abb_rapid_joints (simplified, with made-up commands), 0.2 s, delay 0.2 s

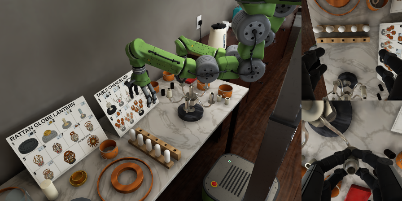R joints -24 17 18 73 128 139 130, 514 -1 184, -2 1 -100, 94 35 -2, 0, tips 19 -7 146, 18 8 146, -18 6 145, -18 -7 146. L joints 35 -9 85 40 116 153 -102, 442 450 327, 0 0 -100, 100 -5 0, 100, tips 18 58 147, 18 -58 147, -18 -58 147, -18 58 147. Torso joints 830. Base. Camera -178 1033 923, 56 -58 -58, -75 -65 -8
T_ROB_R: MoveAbsJ [-23.7,17.2,17.7,72.9,128.2,139.0,130.3], v10, fine, tool0;
T_ROB_R: g_MoveTo 0.0;
T_ROB_R: Set_thumb [19.3,-7.3,145.6];
T_ROB_R: Set_index [18.4,8.1,145.6];
T_ROB_R: Set_middle [-18.4,6.1,145.3];
T_ROB_R: Set_ring [-18.4,-7.3,145.5];
T_ROB_L: MoveAbsJ [35.0,-9.1,84.6,39.7,115.5,153.3,-102.4], v10, fine, tool0;
T_ROB_L: g_MoveTo 100.4;
T_ROB_L: Set_thumb [18.1,58.1,147.0];
T_ROB_L: Set_index [18.4,-58.3,146.7];
T_ROB_L: Set_middle [-18.4,-58.1,146.8];
T_ROB_L: Set_ring [-18.4,58.2,146.6];
Set_torso [829.6];
Set_base [0.0,0.0,0.0];

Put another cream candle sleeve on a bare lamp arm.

T_ROB_R: MoveAbsJ [-23.7,17.1,17.7,73.0,128.2,139.0,130.2], v10, fine, tool0;
T_ROB_R: g_MoveTo 18.1;
T_ROB_R: Set_thumb [18.4,-17.2,146.6];
T_ROB_R: Set_index [18.4,16.9,146.6];
T_ROB_R: Set_middle [-18.4,17.0,146.4];
T_ROB_R: Set_ring [-18.4,-17.2,146.4];
T_ROB_L: g_MoveTo 100.5;
T_ROB_L: Set_thumb [18.2,58.3,146.9];
T_ROB_L: Set_index [18.4,-57.8,146.5];
T_ROB_L: Set_middle [-18.4,-57.9,146.6];
T_ROB_L: Set_ring [-18.4,57.9,146.4];
